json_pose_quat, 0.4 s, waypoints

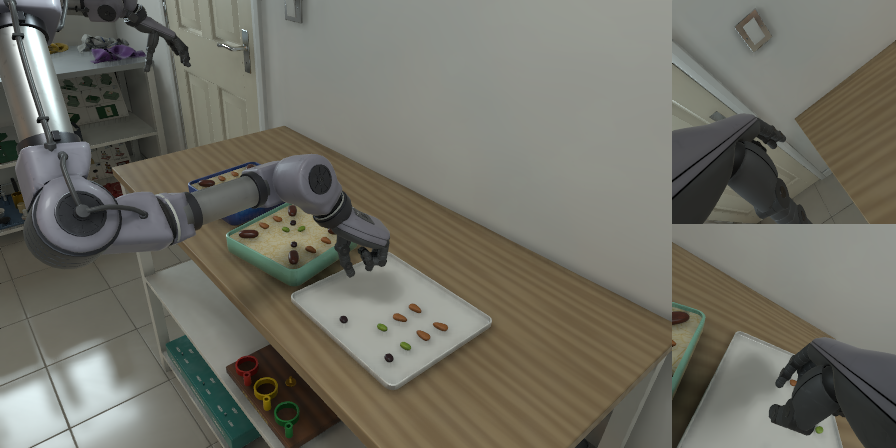R 423 -491 82, -1 0 -100, 95 -31 -1, 12, tips 15 27 124, 22 65 126, 5 44 74, -11 40 66, -27 37 59. L 454 443 250, 0 0 -100, -100 0 0, 96, tips 15 12 123, 26 -105 124, 5 -106 125, -16 -106 122, -40 -102 103. Base. Camera -62 -1054 613, 52 69 -51, 80 -60 1
{"right": {"position": [0.423, -0.491, 0.082], "rotation": [0.003, -0.809, -0.587, 0.003], "gripper": 0.012, "thumb": [0.015, 0.027, 0.124], "index": [0.022, 0.065, 0.126], "middle": [0.005, 0.044, 0.074], "ring": [-0.011, 0.040, 0.066], "little": [-0.027, 0.037, 0.059]}, "left": {"position": [0.454, 0.443, 0.250], "rotation": [0.001, 0.706, -0.708, 0.001], "gripper": 0.096, "thumb": [0.015, 0.012, 0.123], "index": [0.026, -0.105, 0.124], "middle": [0.005, -0.106, 0.125], "ring": [-0.016, -0.106, 0.122], "little": [-0.040, -0.102, 0.103]}, "base": [0.000, 0.000, 0.000]}

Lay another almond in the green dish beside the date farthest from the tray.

{"right": {"position": [0.450, -0.575, 0.060], "rotation": [0.002, -0.695, -0.719, 0.000], "thumb": [0.015, 0.028, 0.124], "index": [0.022, 0.066, 0.126]}, "left": {"position": [0.454, 0.443, 0.251], "rotation": [0.000, 0.707, -0.708, 0.000]}}
